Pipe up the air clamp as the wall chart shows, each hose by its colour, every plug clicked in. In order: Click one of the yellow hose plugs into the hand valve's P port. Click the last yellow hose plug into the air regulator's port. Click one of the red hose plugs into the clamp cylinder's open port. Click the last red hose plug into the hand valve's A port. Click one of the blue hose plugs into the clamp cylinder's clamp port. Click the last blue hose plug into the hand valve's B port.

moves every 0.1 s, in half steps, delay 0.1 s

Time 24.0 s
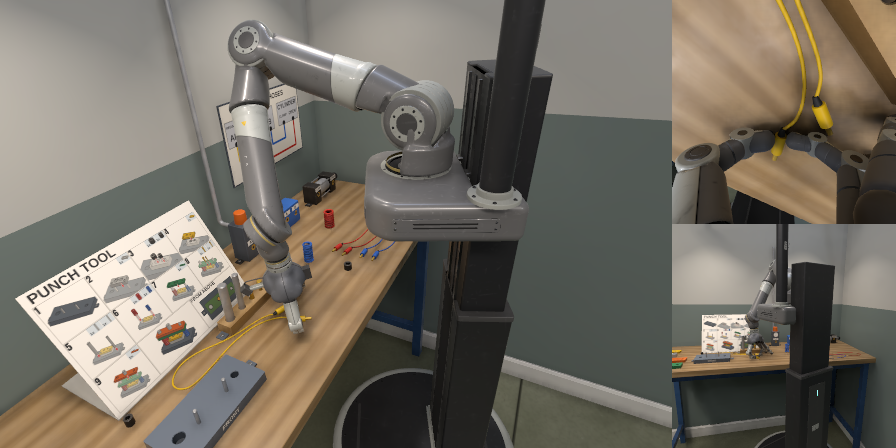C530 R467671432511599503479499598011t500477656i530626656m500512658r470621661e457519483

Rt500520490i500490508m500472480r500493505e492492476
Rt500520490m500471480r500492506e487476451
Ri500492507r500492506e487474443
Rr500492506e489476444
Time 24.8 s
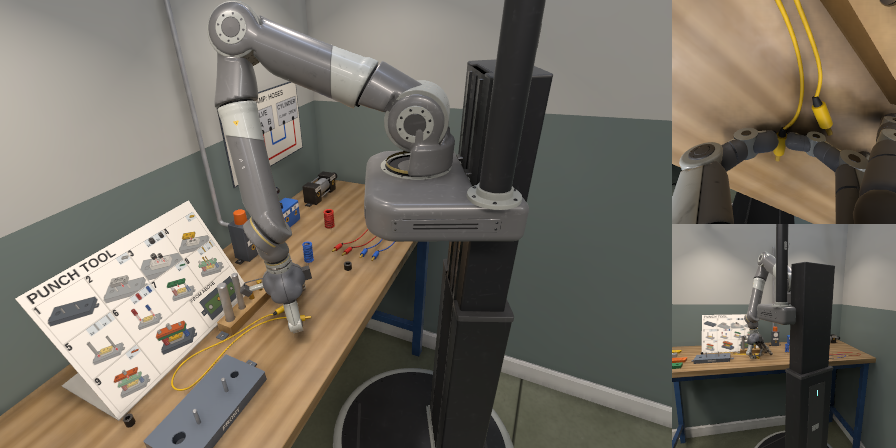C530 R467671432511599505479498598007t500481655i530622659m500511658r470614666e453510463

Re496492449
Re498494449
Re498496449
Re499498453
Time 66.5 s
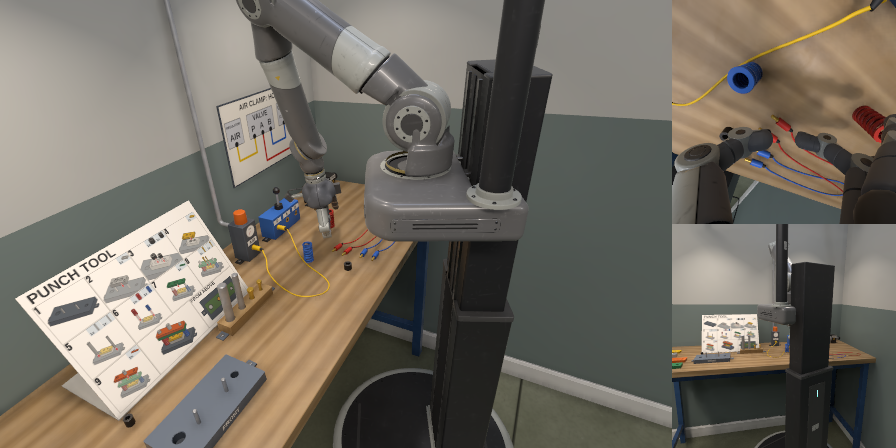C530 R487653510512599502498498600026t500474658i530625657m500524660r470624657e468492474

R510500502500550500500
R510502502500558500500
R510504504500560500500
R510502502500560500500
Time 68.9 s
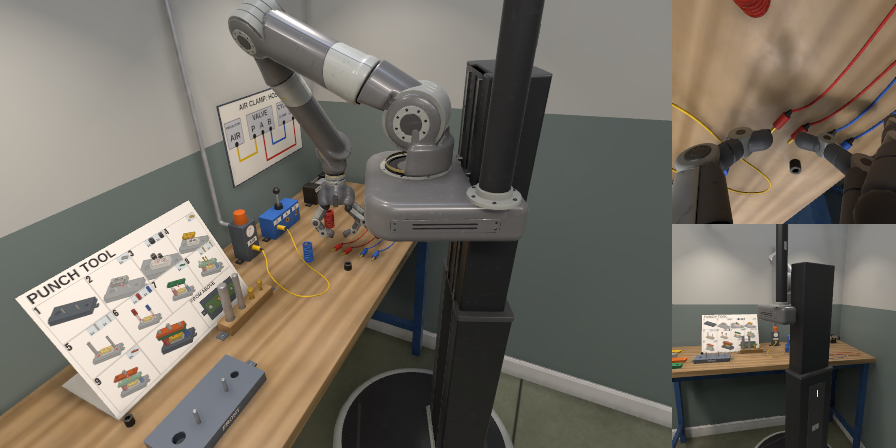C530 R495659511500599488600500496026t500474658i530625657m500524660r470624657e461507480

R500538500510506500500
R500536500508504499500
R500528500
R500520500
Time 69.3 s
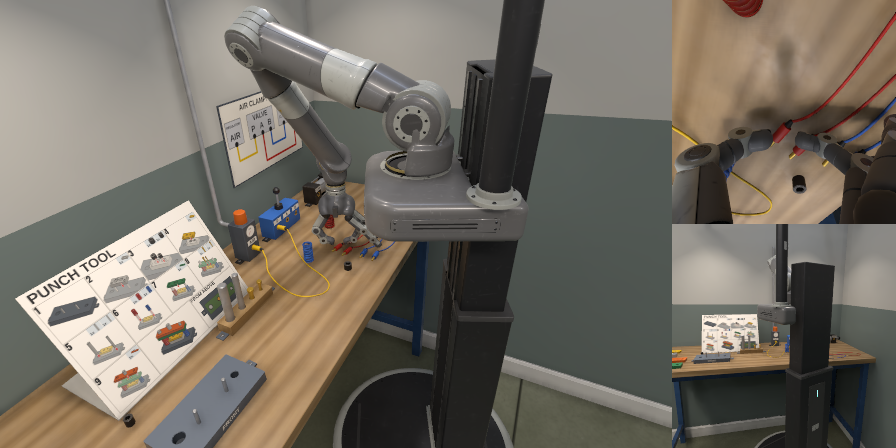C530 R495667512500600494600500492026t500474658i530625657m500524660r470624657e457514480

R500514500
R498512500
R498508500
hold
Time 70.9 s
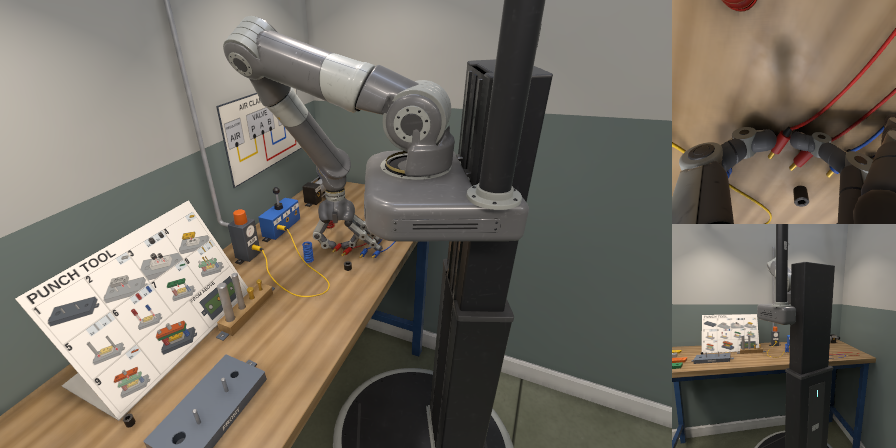C530 R495671512501600495600499493016t500478657i530625657m500517659r470627655e456518480

Rt500521488i500493506m500469478r500490508
Rt500520489i500492506m500472481
Ri500492506m500472481r500489509
Rt500519489i500492506m500471481r500487510
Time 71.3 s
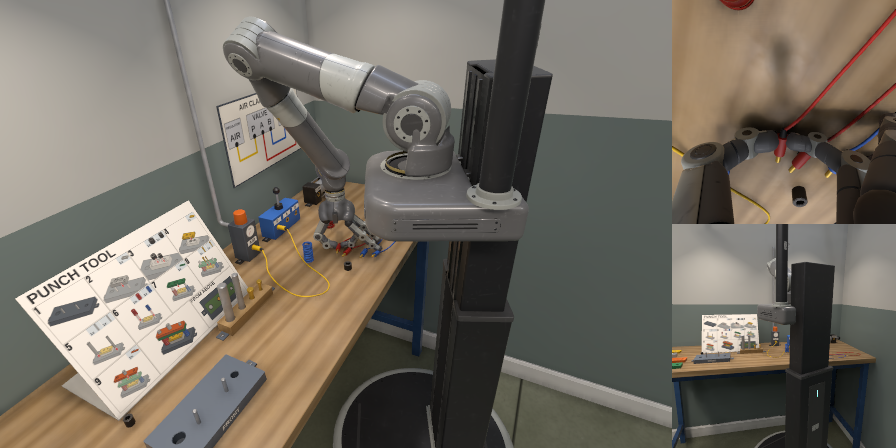C530 R495671512503600494600497493007t500482655i530620661m500512657r470623658e456518480

Rt500520489i500492506m500470480r500487510
hold
hold
Rt500520488i500492505m500469479r500495504
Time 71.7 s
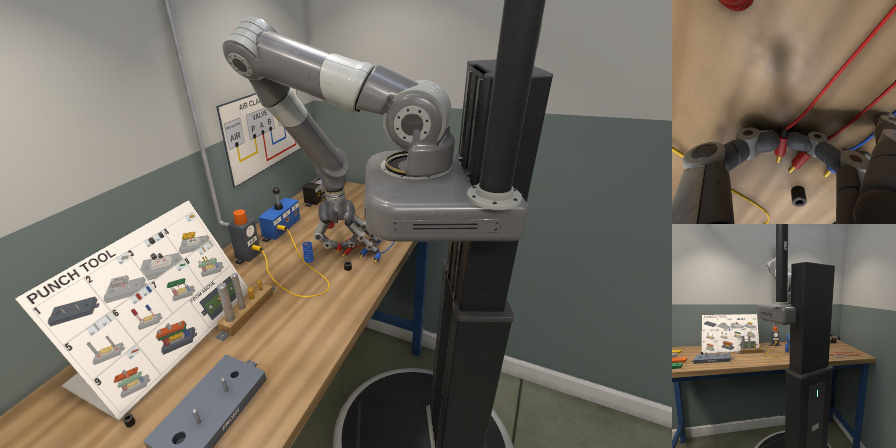C530 R495671512503600495600497493006t500483656i530617663m500512658r470613667e455518479

R494504499
R494492499
R496474499t500521487i500492505m500469477
R499454504501504506500i500492505
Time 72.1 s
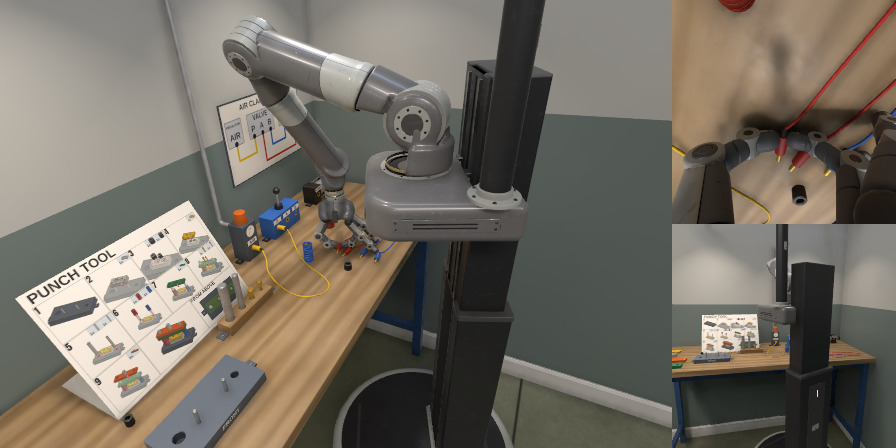C530 R495670512502600495600497493006t500483657i530613665m500512659r470611668e456517479

R501438516499512504500t500518489i500492505m500472481r500498501
R508436550498530500500t500515492i500492505m500476486r500496503e525454506
R513444585499548496500t500512494i500492504m500481490
R515460608497560495500t500514492i500491504m500478487r500497502
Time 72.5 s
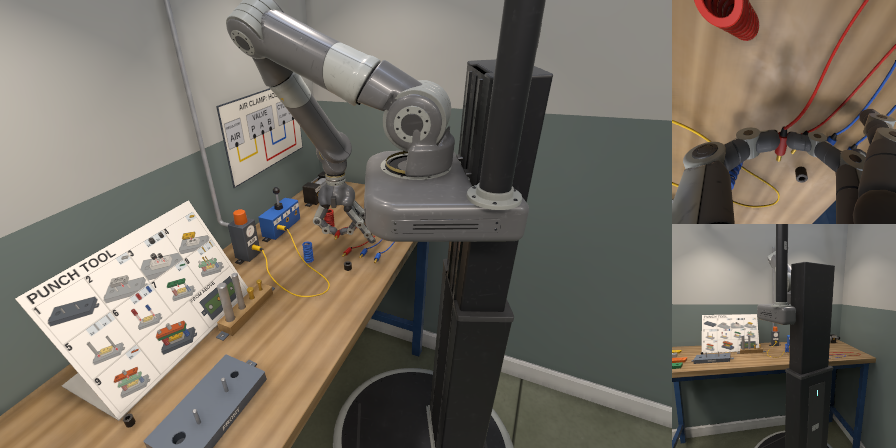C530 R495658517500600495598499481006t500483657i530603672m500512659r470607671e460506479

R518472618496564497500t500517490i500493504m500475484r500499500
R519486623494564497500t500519488m500472480r500501499
R519496623494564497500t500520486m500470477r500501499
R519500623496564497500t500521486m500468476r500498501
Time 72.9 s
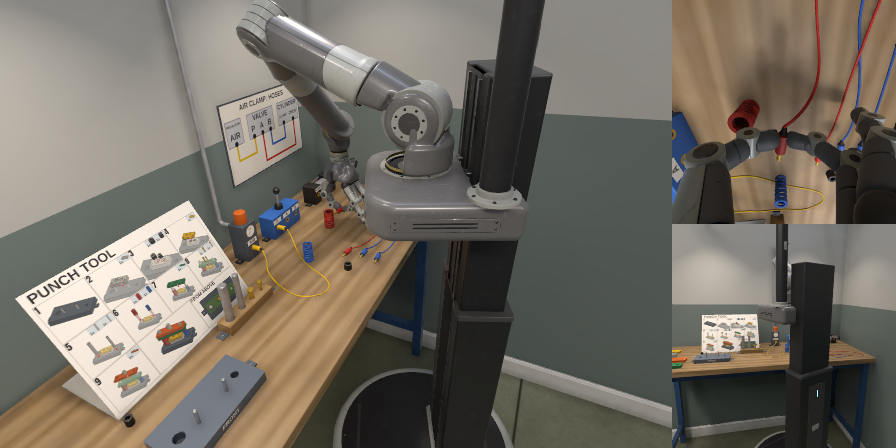C530 R499651542500600491578495438006t500483658i530595676m500513659r470604673e463511489

R519500623496564497500t500522486m500467476
R519502621496562497500r500496502
R519502621498562498500
R519502621498564498500
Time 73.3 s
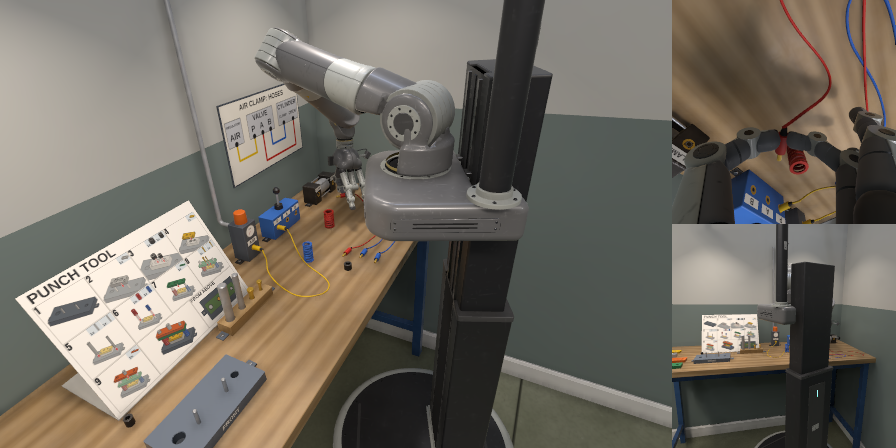C530 R503651569497599488539489409006t500484658i530594677m500513659r470602673e468526505

R517504620498562500500m500467475r500497501
R516512614498558500500
R514520605498554502500
R509528586500546502500i500500499r500497501
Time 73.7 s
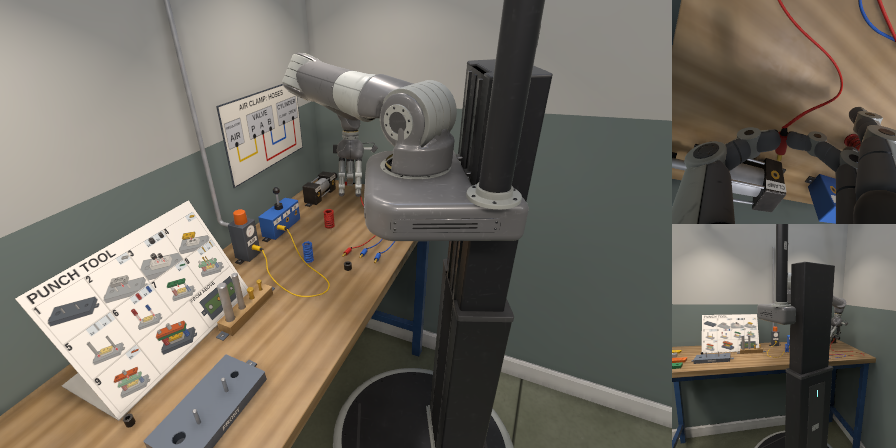C530 R507652596494599486492485401006t500484658i530594677m500513659r470598675e482542521

R501534569502534502500
R487538543504518503500
R482534522504506503500
R485520508
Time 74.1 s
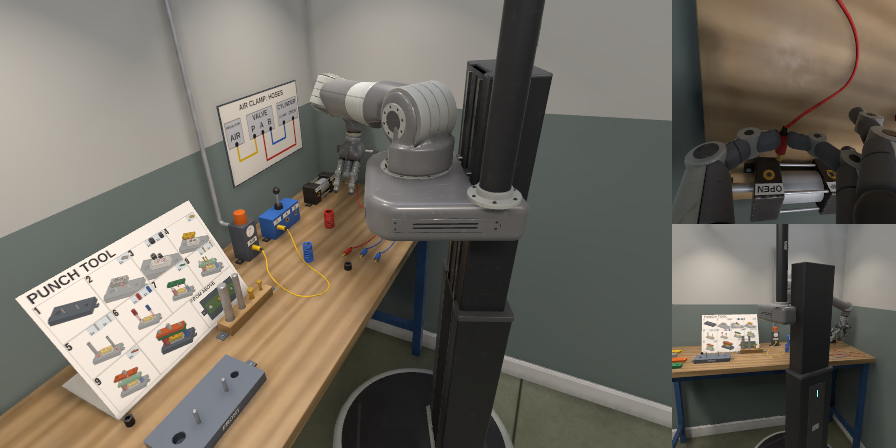C530 R507659611490598486467483407006t500484658i530594676m500513659r470595676e496556530

Rt500520487i500500501m500468477r500498501
Rt500518488m500471480
Rt500515491i500495502m500476485r500494502
Rt500512493i500494502m500480489r500494502
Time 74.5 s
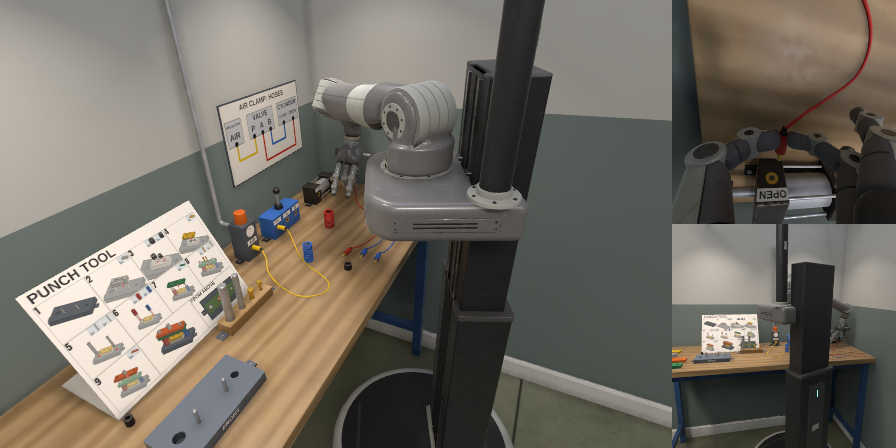C530 R506662612489599487467484407006t500484658i530594676m500513660r470594676e497558530

Rt500510494i500497501m500483490r500497501
Ri500502500m500483490r500502500
hold
R498500502i500503499r500503499
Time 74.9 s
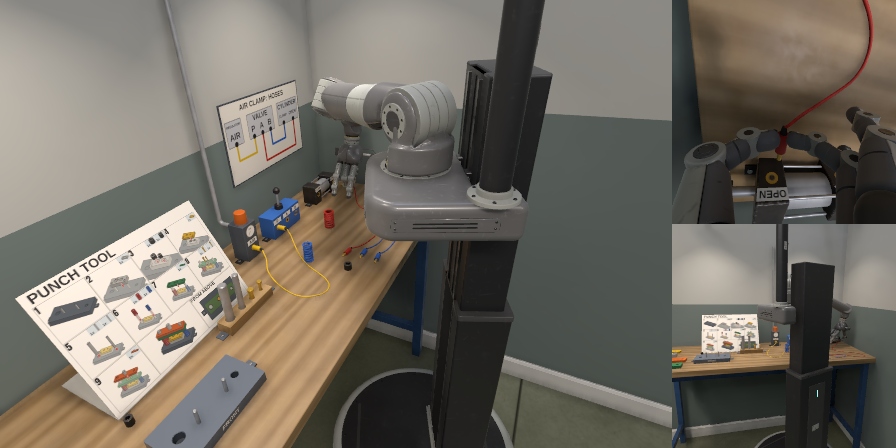C530 R506662612489599488467484407007t500483658i530592678m500513660r470592678e497558530

R491498507500502500500
R484498512500504500500
R479498515502504502500
R477498515502504502500
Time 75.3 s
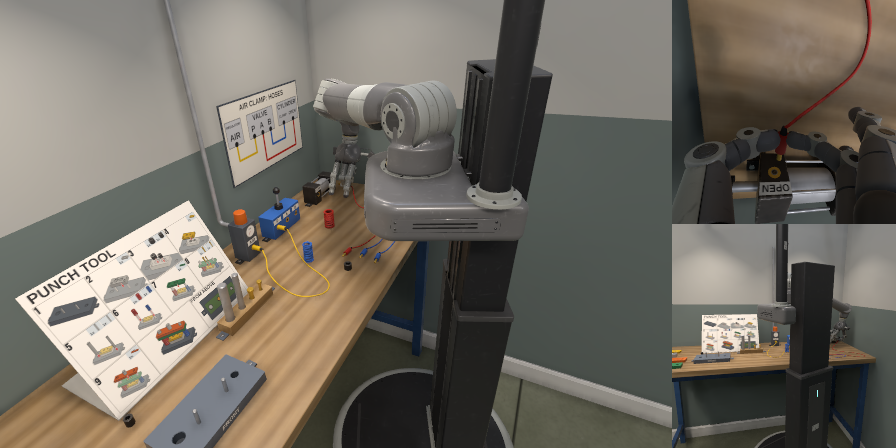C530 R503662614488599488465484408007t500483658i530593677m500513660r470593677e498559530

R478498513
R482498511500502500500
R487500508
R491504505502502502500
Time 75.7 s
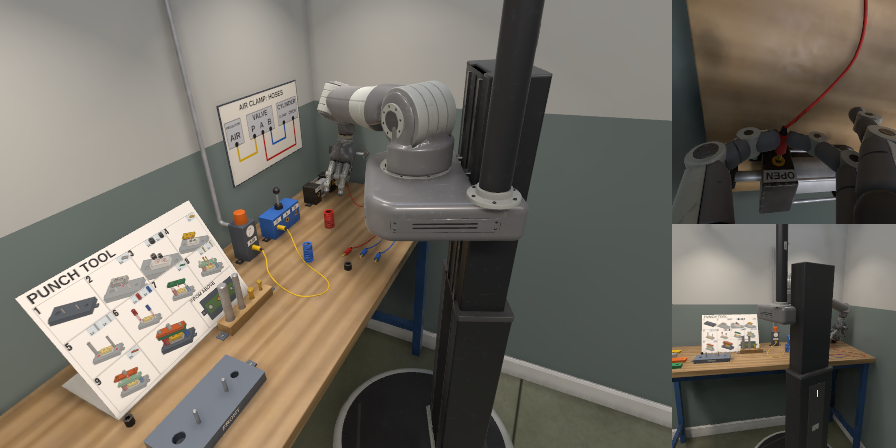C530 R498661616488599488463484408007t500483658i530594677m500513660r470593677e500561531

R494504501
R492502501
R489500504
R491502505
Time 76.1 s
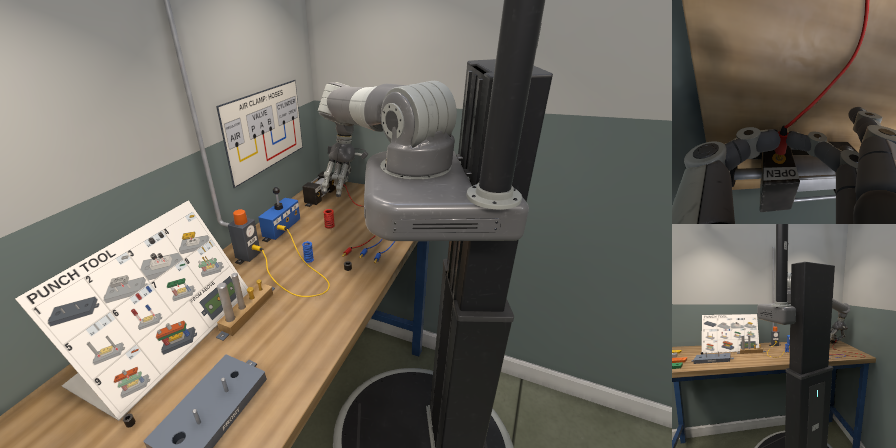C530 R497662617487599489463485409007t500483658i530594677m500513660r470593677e501561531

R491500503t500513492i500501499m500479487r500501499
Rt500515491m500476484
Rt500516490m500475483
Ri500502499r500503499
R492500501500498500500i500504498m500474483r500504498
R489500502500496500500t500517490i500505498m500474482r500505498
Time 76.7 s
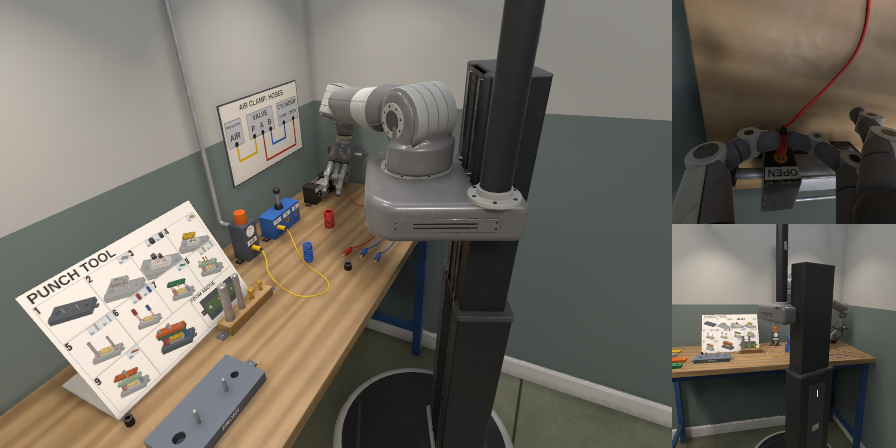C530 R497662617487599489463485409006t500483658i530595676m500513660r470595676e501562532

R488500502500494500500m500473481
R484498501500494500500t500517489i500503499r500503499
R482498501500494500500t500518489m500472480
R480500501500494500500
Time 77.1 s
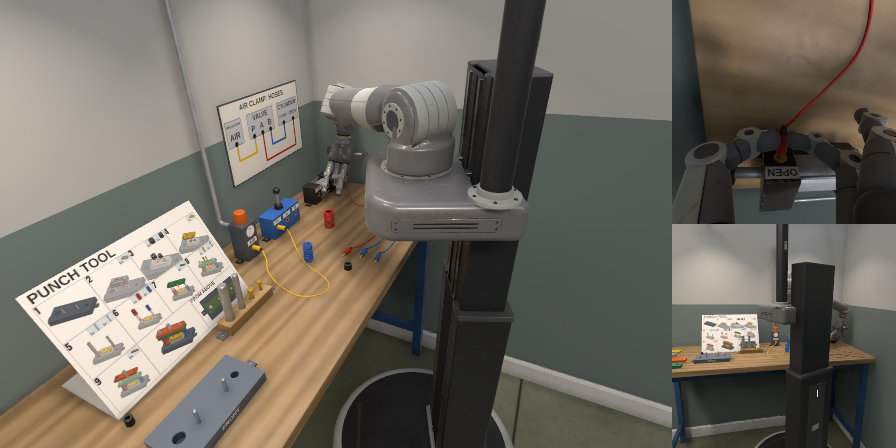C530 R497662618487599489465485407006t500483658i530600674m500513660r470600674e502562532

R484500499498494500500t500519488i500499500m500471479r500499500
R480500501500492502500
R476500500500492502500t500520487i500498501m500470478r500498501
R469498501m500469477
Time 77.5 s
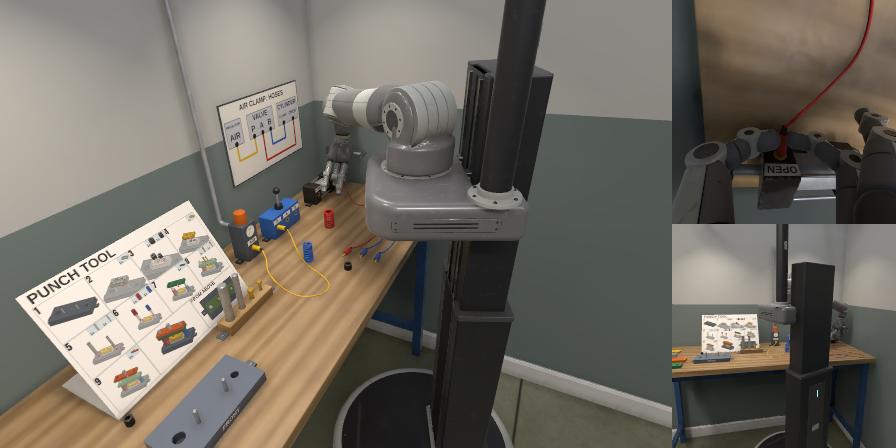C530 R496662618488599488469485406006t500484658i530599674m500513660r470600674e504564532

R463500502500494502500
R459498504t500521486i500498501m500468476r500498501
R457498505500492502500
R452498507500490502500i500498501m500467475r500498501
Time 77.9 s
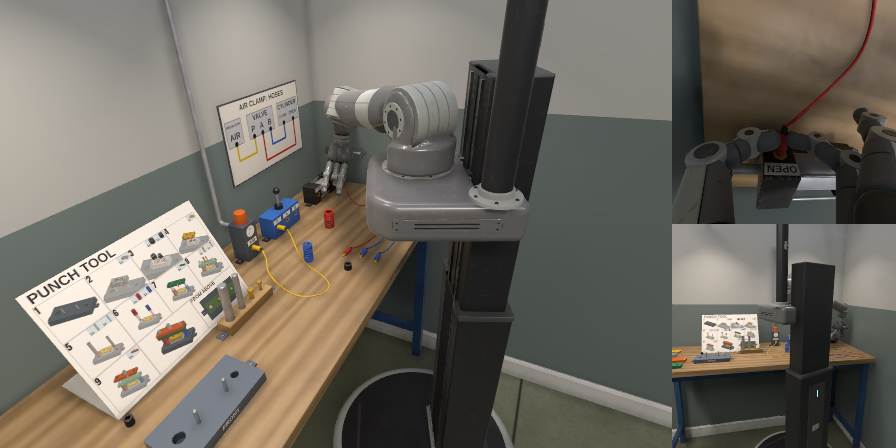C530 R496662618489599488470485406006t500484658i530598675m500513660r470598675e506565533

R448498508502490502500
R451500504502492502500i500498501m500466474r500498501
R455498503
R465500501
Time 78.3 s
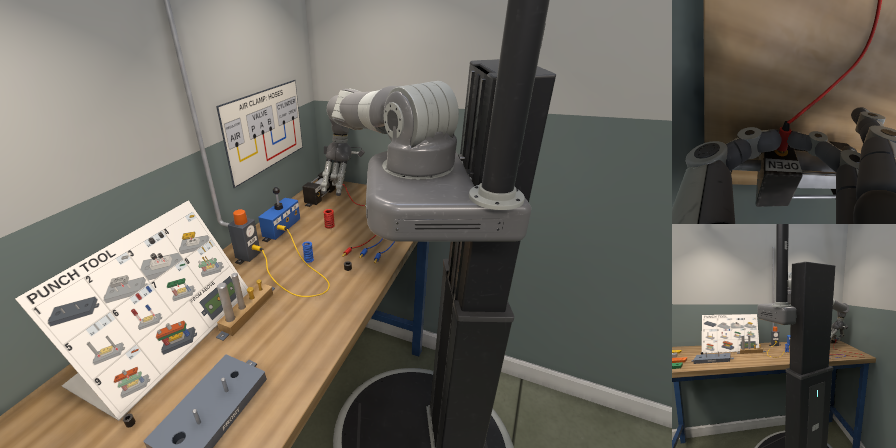C530 R494662619489599488473485405006t500484658i530596676m500514660r470597675e509567534

R476500498
R486500496
R493500493
R493502493
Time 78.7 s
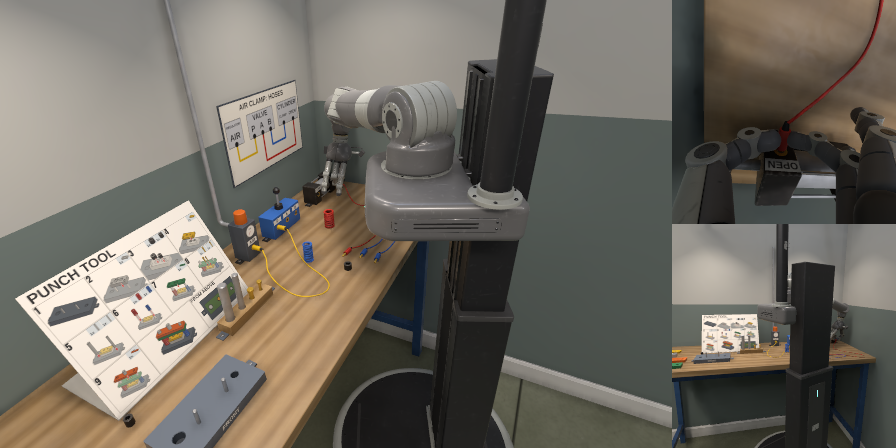C530 R494662619489599488475485404006t500484658i530596676m500513660r470596676e506565533

R495502495
hold
hold
hold
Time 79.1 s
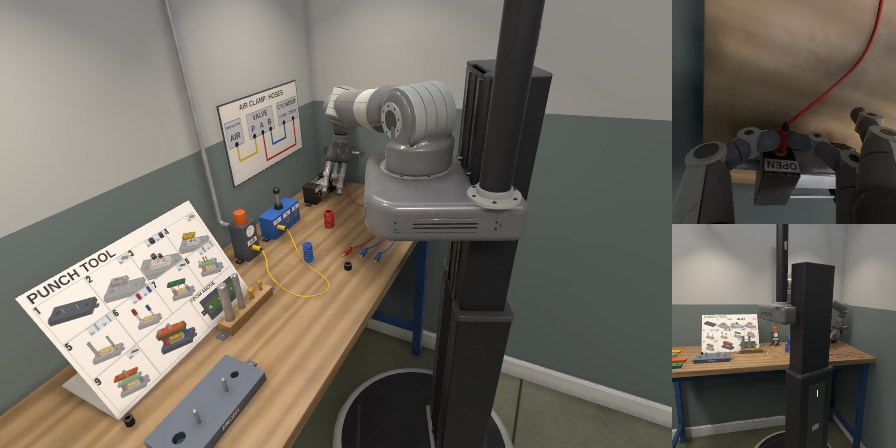C530 R495662619488599488475485404006t500483658i530596676m500513660r470596676e506564533

hold
R498500498t500520486i500499500m500469477r500499500
R500500500t500509495m500484492
Rt500499500i500501500m500499500r500501500
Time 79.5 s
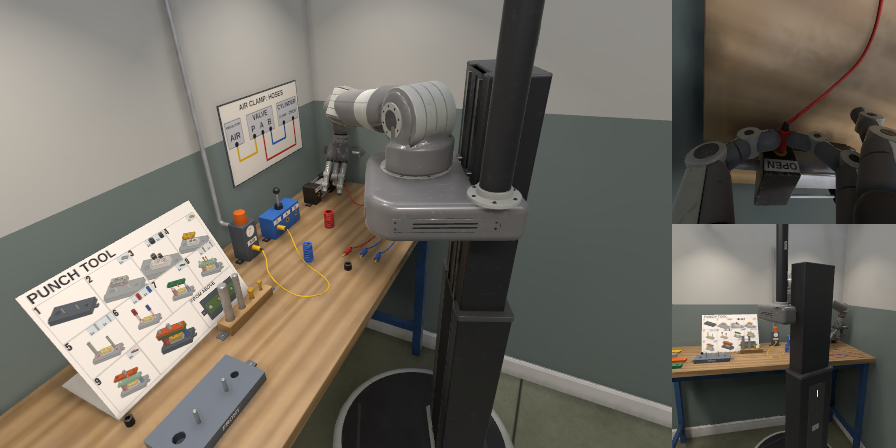C530 R495662619488599487475485404006t500484658i530595676m500513660r470595676e506564533

Rt500498500i500501500m500501500r500501500
Rt500497500m500503500
Rt500496500m500503500
R498502500t500490501i500511494m500510500r500511494
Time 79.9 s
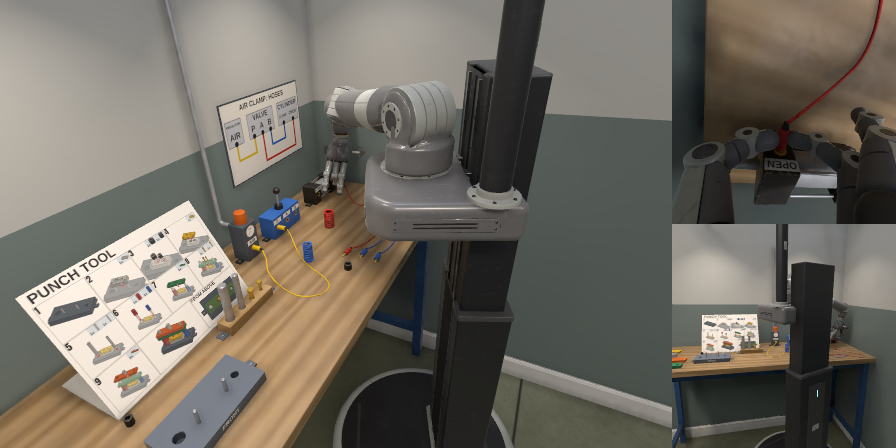C530 R495662619489599487476485404010t500481658i530596676m500515661r470596676e507565533

Rt500492499i500517490m500510499r500517490
Rt500496499i500522486m500507499r500517490
Ri500516489m500502499r500516489
R502500498i500512491m500499500r500513490
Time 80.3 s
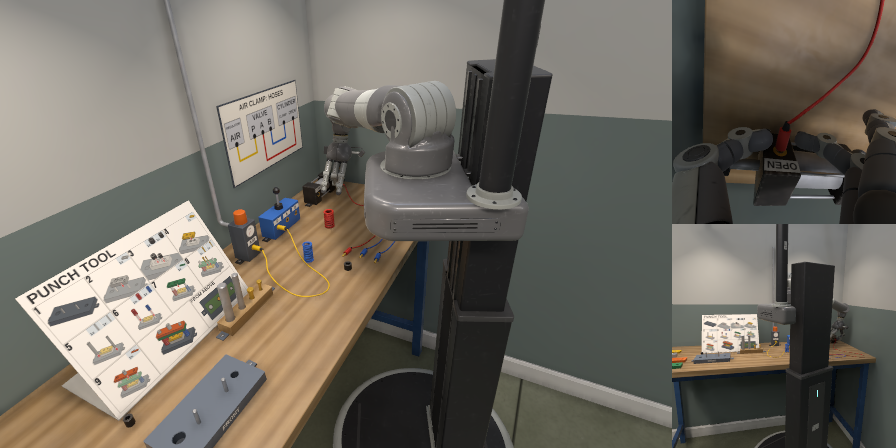C530 R494662619489599487476485404027t500474658i530611667m500524660r470610668e507565533

R507500495500504500500i500507494
R512502490500506500500r500505495
R512502488500508500500r500503498
R512502488500508500500i500502499e475496492
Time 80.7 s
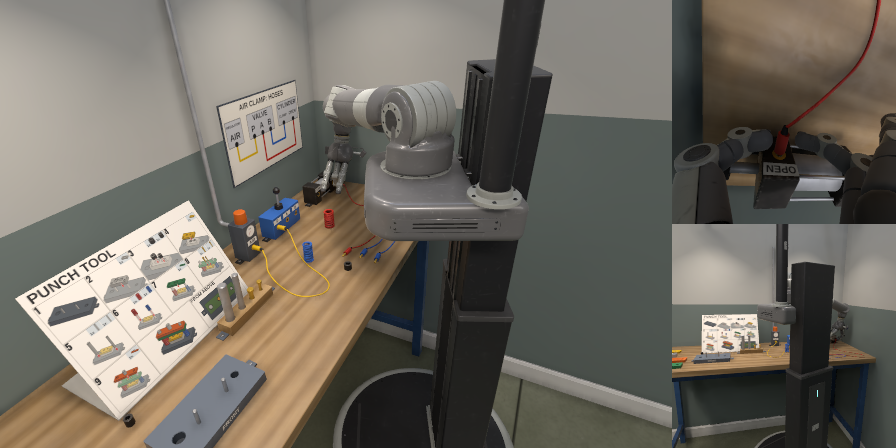C530 R496662618488599488474485405026t500474657i530623658m500524660r470623658e504563532

R507502491
R505502497
hold
hold
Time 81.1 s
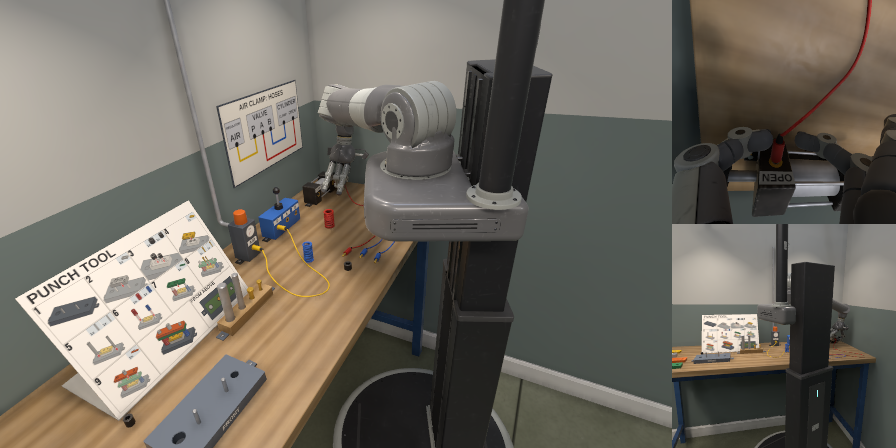C530 R498663616488599488470485406026t500474657i530625657m500523660r470625657e501562531

Rt500504500m500496500
R500498500t500505500m500495500
Rm500495500
R500500500t500504500m500495500
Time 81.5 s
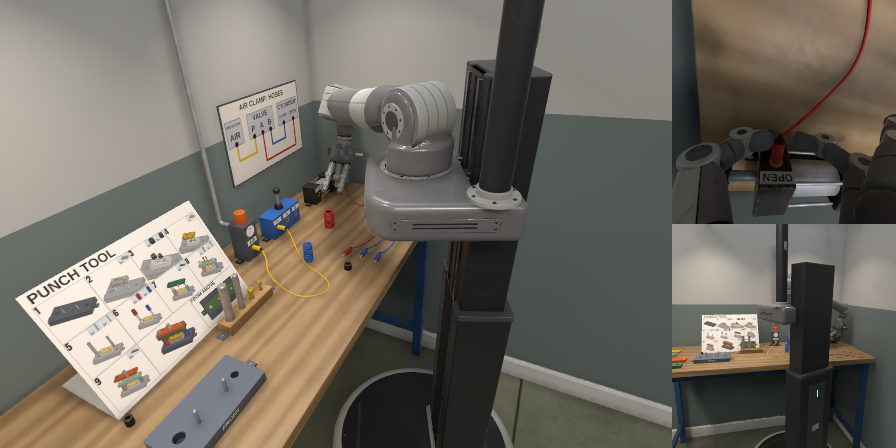C530 R498663616488599488470485406021t500476657i530625657m500521660r470625657e501563531

Rm500495500
Rt500503500m500495500
Rt500504500m500495500
Rt500499500m500495500
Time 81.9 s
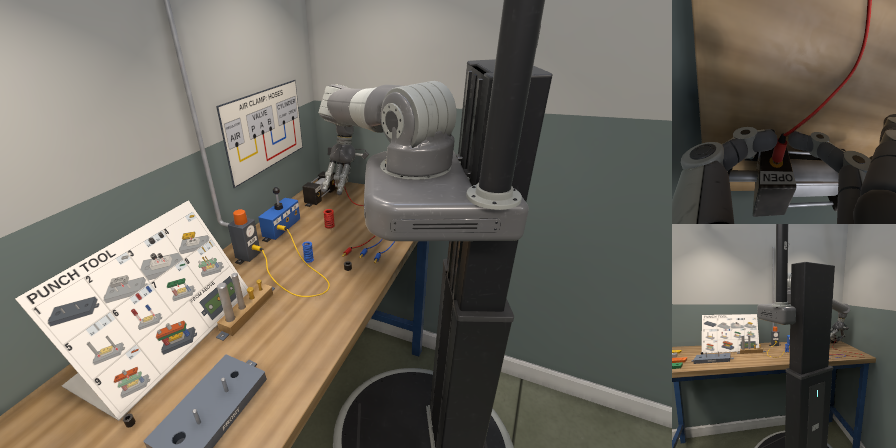C530 R498663616488599488470485406012t500480658i530625657m500515660r470625657e501563531

Rm500495500
Rm500494500
Rm500494499
Rm500494499
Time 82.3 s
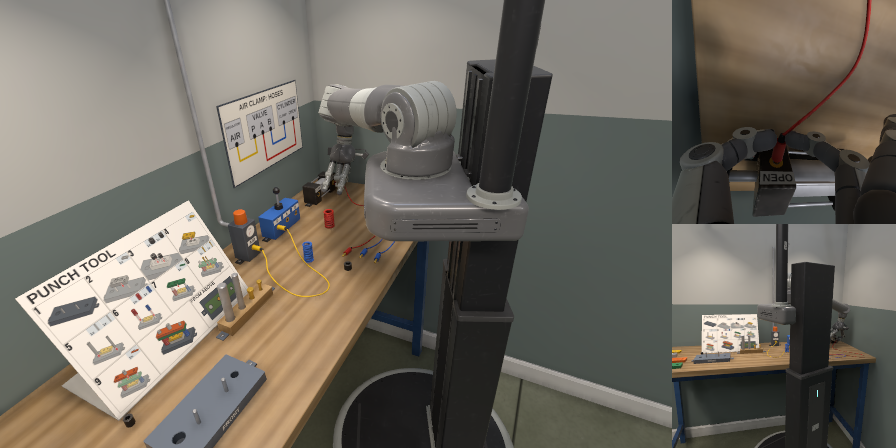C530 R498663616488599488470485406009t500479658i530625657m500511661r470625657e501563531

R498500500t500506498i500498501m500493496r500499501
R493500503t500511495i500494505m500486491r500496504
R487498506t500516492i500493506m500479485r500492507
R483496507t500519489i500492506m500474480r500492507
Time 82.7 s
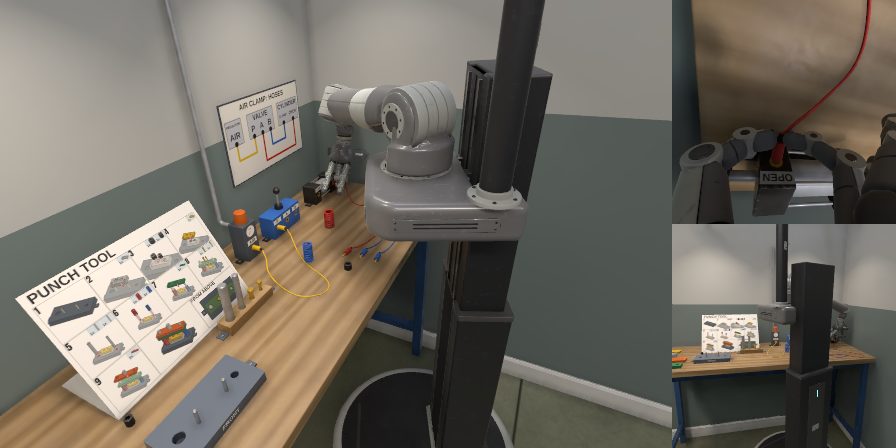C530 R498663616488599488470485406006t500480658i530622659m500509661r470624658e501563531

R476496508t500520488i500492506m500471477r500492507
R470496511t500521487i500492506m500468475r500492506
R466496513t500521486i500492505m500466473r500493505
R457496513i500492505
